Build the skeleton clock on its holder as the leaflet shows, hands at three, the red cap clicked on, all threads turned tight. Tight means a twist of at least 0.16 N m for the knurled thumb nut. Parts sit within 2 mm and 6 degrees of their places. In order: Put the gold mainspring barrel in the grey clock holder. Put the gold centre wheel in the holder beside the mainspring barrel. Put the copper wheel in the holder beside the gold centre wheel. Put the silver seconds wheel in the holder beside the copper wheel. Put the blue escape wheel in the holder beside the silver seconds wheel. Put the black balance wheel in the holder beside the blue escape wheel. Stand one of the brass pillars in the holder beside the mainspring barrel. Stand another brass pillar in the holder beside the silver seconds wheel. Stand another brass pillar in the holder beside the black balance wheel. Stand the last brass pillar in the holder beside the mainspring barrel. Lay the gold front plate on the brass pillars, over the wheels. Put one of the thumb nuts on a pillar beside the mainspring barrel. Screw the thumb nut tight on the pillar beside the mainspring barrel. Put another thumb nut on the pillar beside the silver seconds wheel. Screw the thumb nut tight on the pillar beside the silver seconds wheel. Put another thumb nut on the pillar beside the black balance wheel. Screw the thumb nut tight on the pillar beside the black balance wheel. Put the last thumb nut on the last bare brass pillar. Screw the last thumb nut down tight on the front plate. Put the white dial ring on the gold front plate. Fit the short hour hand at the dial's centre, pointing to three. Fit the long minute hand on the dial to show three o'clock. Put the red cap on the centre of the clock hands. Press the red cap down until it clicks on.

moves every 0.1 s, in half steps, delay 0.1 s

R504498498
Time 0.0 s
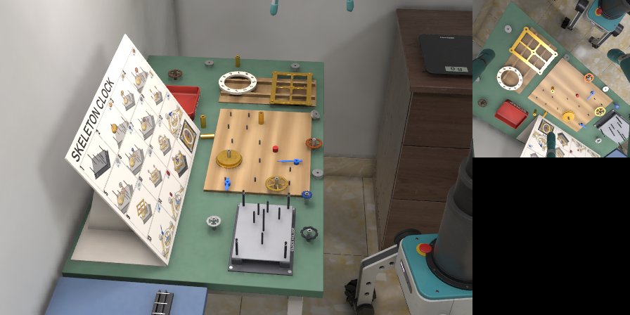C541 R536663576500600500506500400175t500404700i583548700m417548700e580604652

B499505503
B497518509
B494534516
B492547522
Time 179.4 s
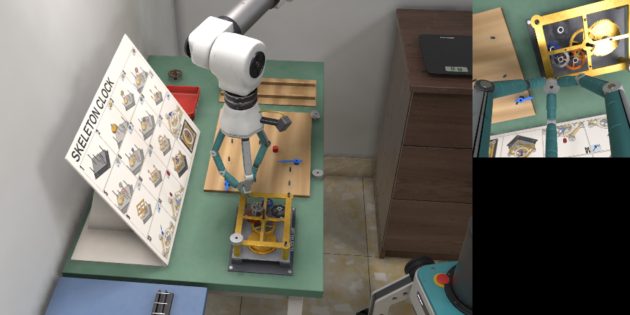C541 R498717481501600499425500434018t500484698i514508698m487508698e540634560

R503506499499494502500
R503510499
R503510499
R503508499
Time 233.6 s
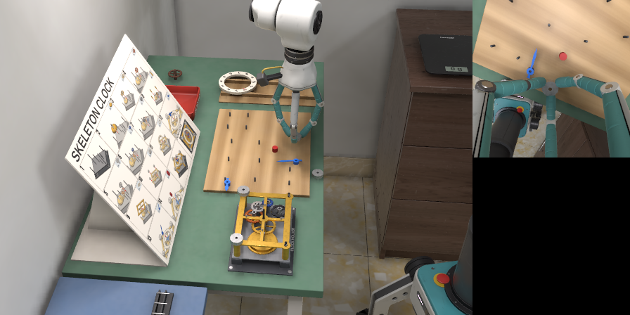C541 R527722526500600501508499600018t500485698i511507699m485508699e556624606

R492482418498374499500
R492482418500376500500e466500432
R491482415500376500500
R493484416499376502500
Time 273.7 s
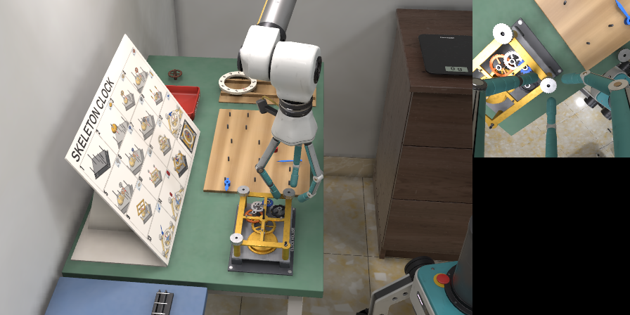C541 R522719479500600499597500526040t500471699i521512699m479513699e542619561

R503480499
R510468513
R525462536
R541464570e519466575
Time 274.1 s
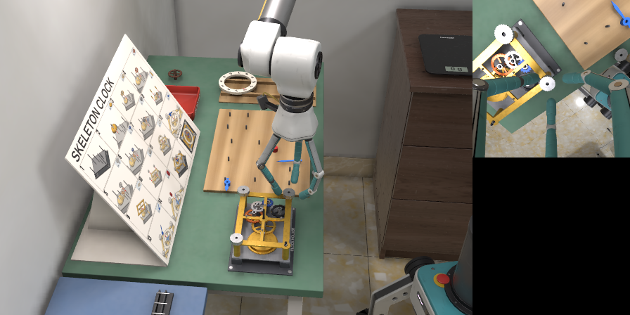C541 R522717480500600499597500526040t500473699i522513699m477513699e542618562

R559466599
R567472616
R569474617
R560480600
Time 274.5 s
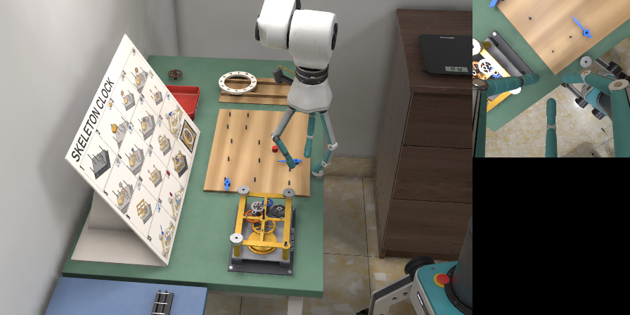C541 R531712495499600499597501526040t500473699i522513700m477513699e546613577

R547482576
R532488548
R518492525503500499500
hold
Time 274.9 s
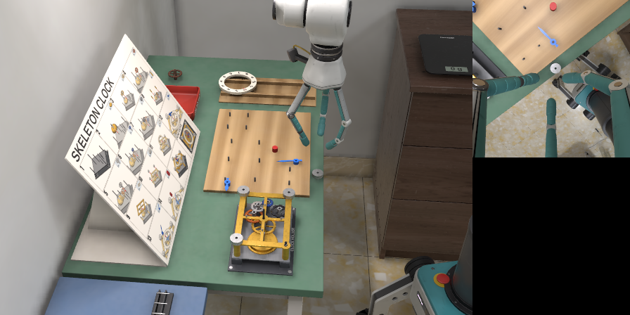C541 R538709508499600499597501526040t500473699i522513700m477513699e552611592

hold
hold
hold
hold
hold
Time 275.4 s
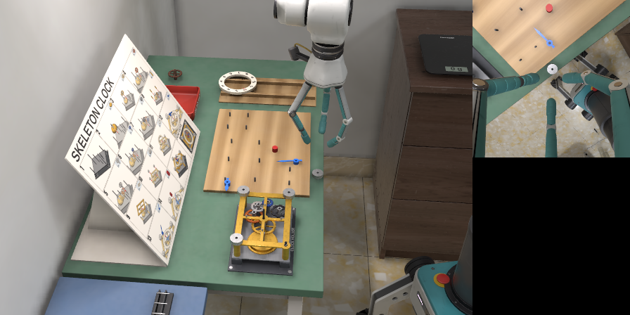C541 R539709509500600500597500526040t500473699i522513700m477513699e553610593

R501500498
hold
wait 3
Rt500513500i501501500
Rt500523493
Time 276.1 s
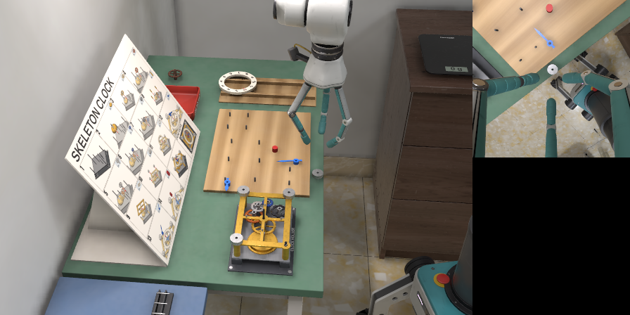C541 R539709509500600500597500526039t500474699i522513700m477513699e553611593

Rt500523493
Rt500522491
Rt500521490
Rt500520489
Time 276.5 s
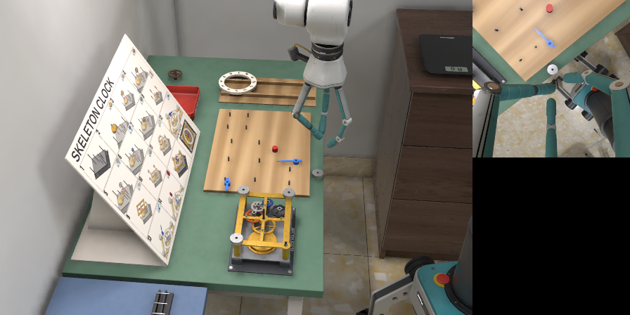C541 R539709509500600500597500526025t500504691i523514700m477513699e553611593

Rt500519488
Rt500518487
Rt500517486
Rt500516485
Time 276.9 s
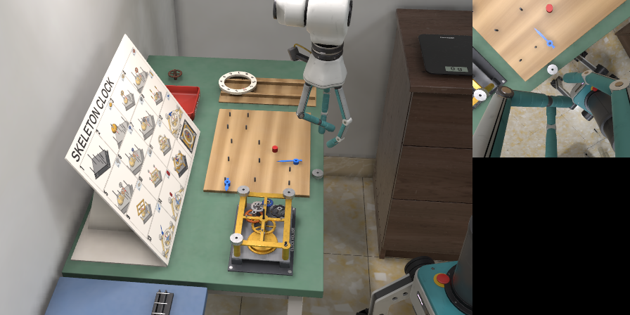C541 R539709509500600500597500526043t500530674i523514700m477513699e553611593

Rt500514488
Rt500512490
Rt500511492
hold
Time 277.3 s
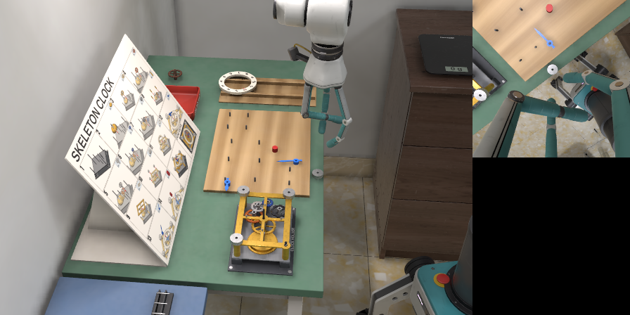C541 R539709509500600500597500526055t500548658i523514700m477513699e553611593

R501508498500508500500
R498526499500520500500
R496552500500540500500
R491574499500556500500e486528489
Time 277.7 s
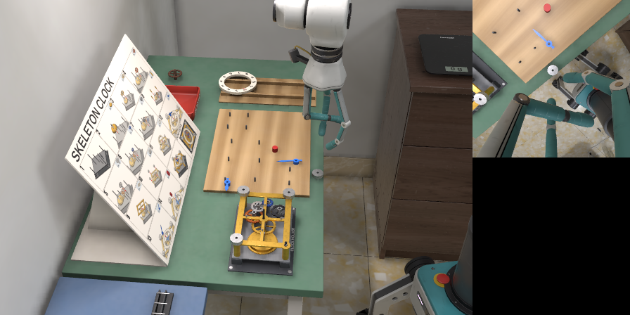C541 R538712509500600500598500520058t500553654i523514700m477513699e552611592

R491582499500564500500e484530483
R490574501502558501500
R496554500502542501500
R497528501
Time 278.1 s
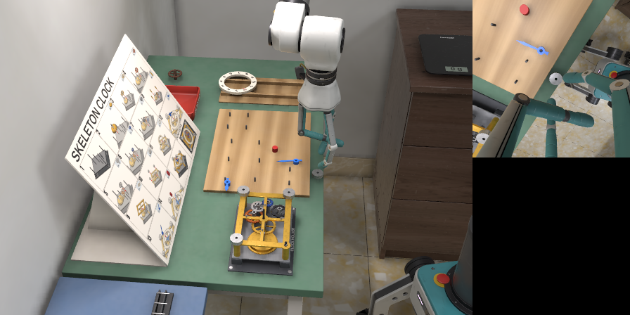C541 R537725509500600500599500487058t500553654i523514700m477513699e550616590

R501508498499510502500
R503500499
hold
hold
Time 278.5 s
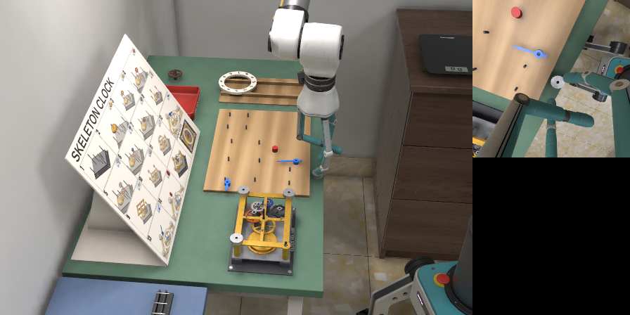C541 R536727509500600500598500480058t500553654i523514700m477513699e549617589

R503508499
R504518500
R506528501
R504532500
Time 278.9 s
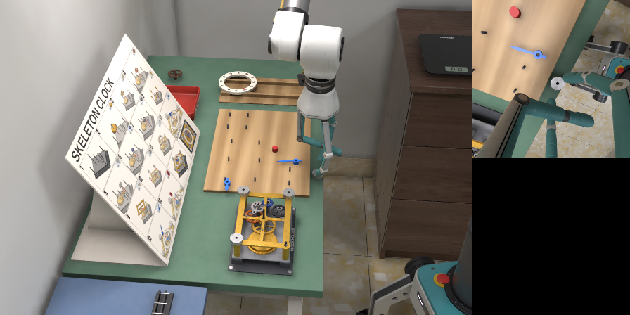C541 R536729509500600500598500480058t500553654i523514700m477513699e549618589

R504530500
R503524499
R503514499500500500500
hold
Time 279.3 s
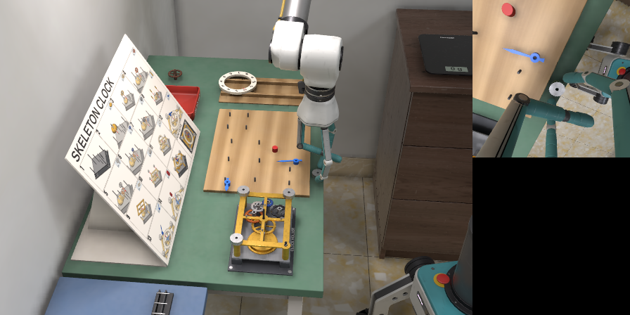C541 R537734510500600500598500480058t500553654i523514700m477513699e548620588

hold
hold
Ri492495500m507496500
hold
hold
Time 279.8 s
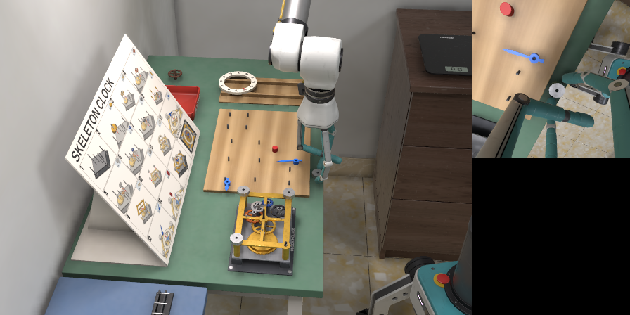C541 R537734510500600500598500480053t500553654i519511700m481511699e548621588

hold
Ri497499500m504498500
Ri495499499m506497500
Ri494499499m507497500
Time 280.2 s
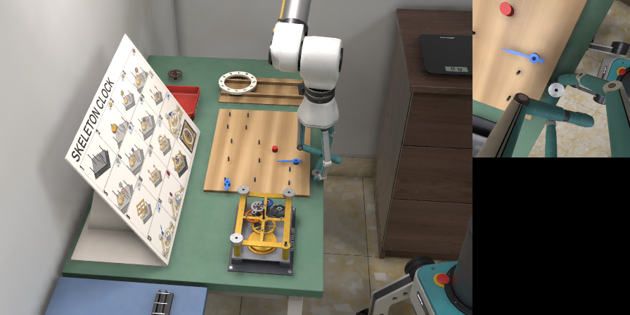C541 R537734510500600500598500480048t500553654i517509700m483509700e548621588

Ri493499498m508497499
Ri492499498m508498498
Ri491499497m508499496
R501498498
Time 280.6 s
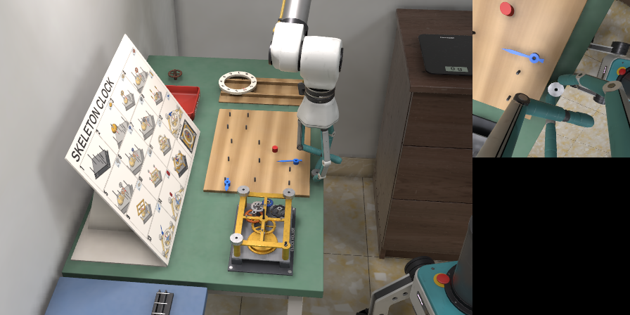C541 R537734510500600500598500480047t500553654i516509700m484508701e548621588

hold
hold
hold
R504494498
R504488498
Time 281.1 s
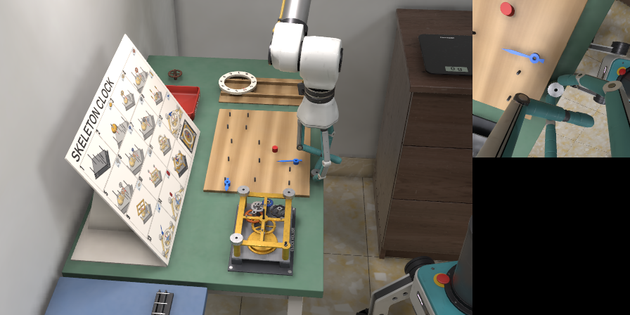C541 R537734510500600500598500480047t500553654i516508699m484508699e548621588

R502482497
R500478500
R493480512
R483482527
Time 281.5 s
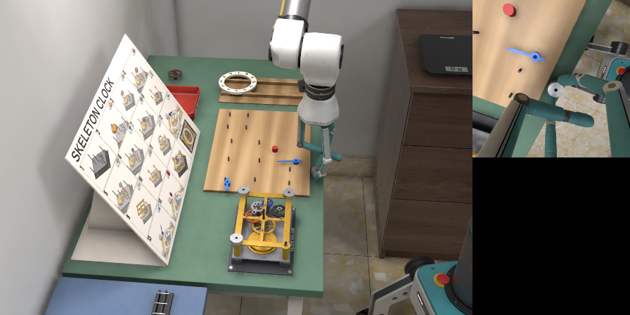C541 R537732510500600500598500480047t500553654i516508699m484508699e548620588

R469482551
R458480568e531494561
R452478581
R452478581
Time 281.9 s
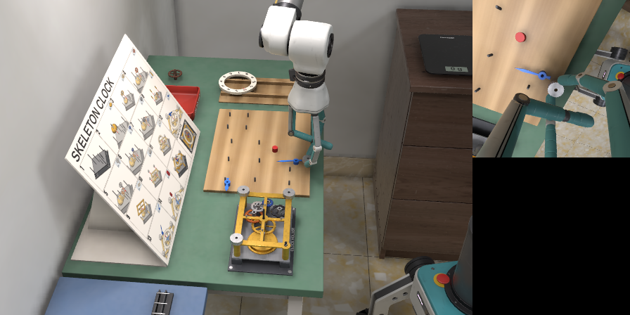C541 R531729518500600500598500480047t500553654i516508699m484508699e551620595

R460488569
R468500553
R480514532
R490522517
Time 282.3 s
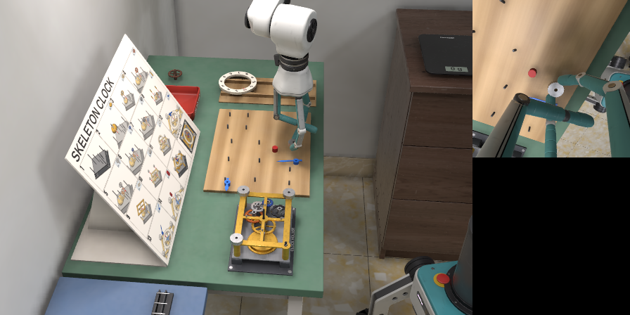C541 R524728529500600499598500480047t500553654i516508699m484508699e556620604

R497520505
hold
hold
hold
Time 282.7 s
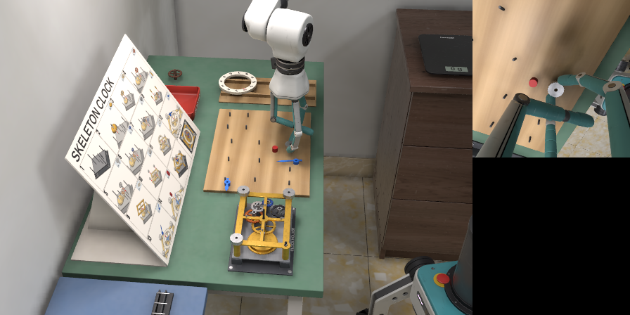C541 R523731531500600500598500480047t500553654i516508699m484508699e556622605

hold
R501502498
R501508498503500499500
hold
R502506497
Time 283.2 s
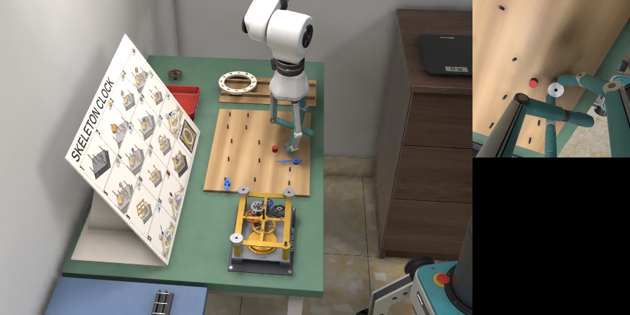C541 R523732531500600500598500480047t500553654i516508699m484508699e556622605

R504500498
hold
hold
R501498498
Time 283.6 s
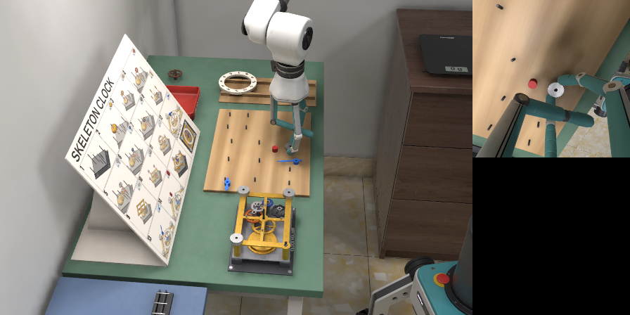C541 R524733531500600501598500480047t500553654i516508699m484508699e556622604

Ri509505500m488507500
Ri512507500m489507499
Ri512507500m489506499
Ri505503500m496502500
Ri498499500m501499501
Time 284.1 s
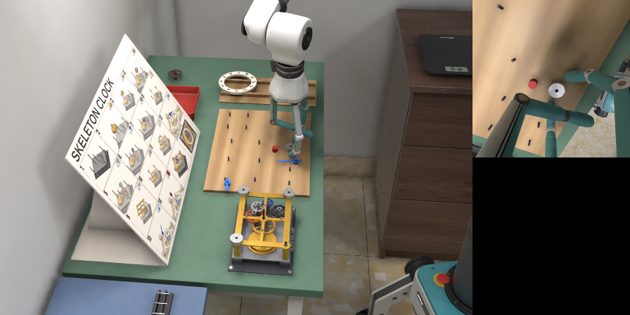C541 R523733531500600501598500480064t500553654i527515699m473515698e556622604

Ri496498500m504499501
Ri496498500
hold
hold
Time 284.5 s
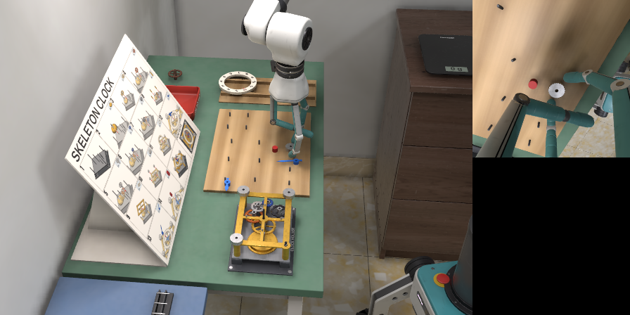C541 R523733531500600501598500480059t500553654i523513699m476514699e556622604

hold
R503488499
R503476499
R503458499
R501446498
R501444498
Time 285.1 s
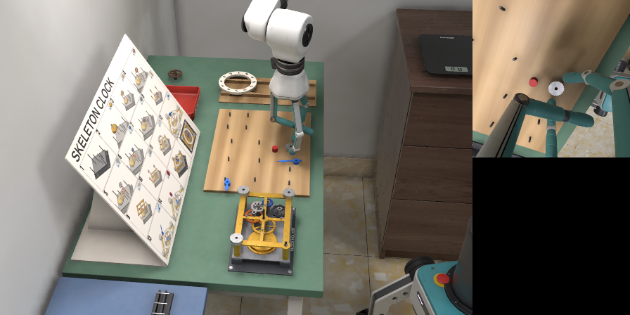C541 R523730531500600501598500480059t500553654i523513699m477514699e556621604

R503452499
R504466498
R504482498
hold
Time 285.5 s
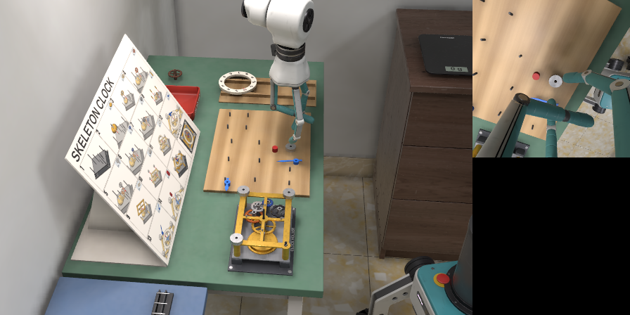C541 R523722531500600501598500480059t500553654i523513699m477514699e558618606

hold
hold
R507510497500508500500t500441541i495497500m506497500e500498500
R511520497499518502500t500427544i498499500m502499500e501504503
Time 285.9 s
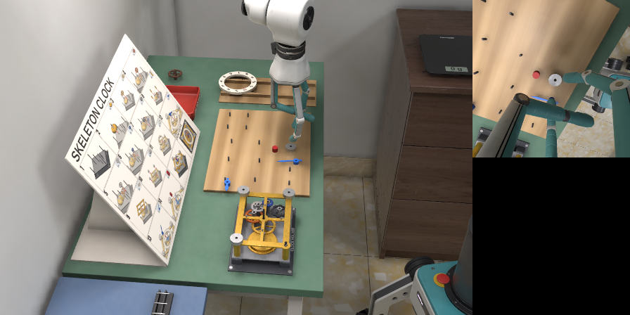C541 R523721531500600501598500480058t500552656i523513699m477514699e558618606

R515530495499526502500
R515528495500526500500t500471508
R512520496498518499500t500490502i501501500
hold
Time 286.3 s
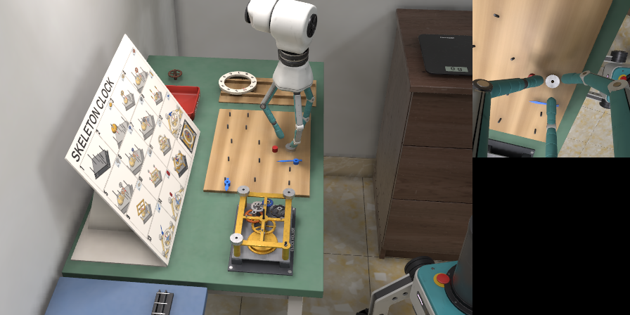C541 R525726530500600500595500468035t500478699i521512699m479513699e557618605

hold
R503498499500502500500
hold
hold
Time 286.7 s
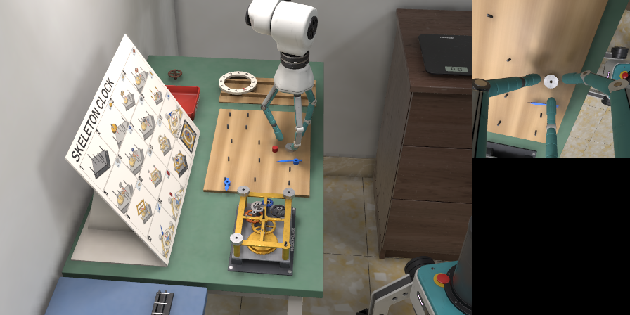C541 R526727530500600500594500465037t500475699i522513699m479513699e557619605

hold
R503510499
R503522499
R503530499
R501528498e496526502
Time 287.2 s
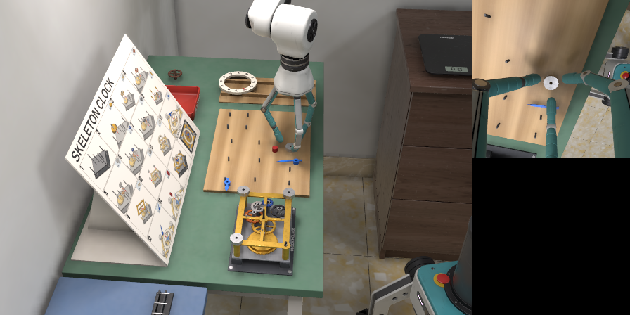C541 R526729530500600500594500465037t500475699i522513699m479513699e557620605

hold
hold
hold
R503500499
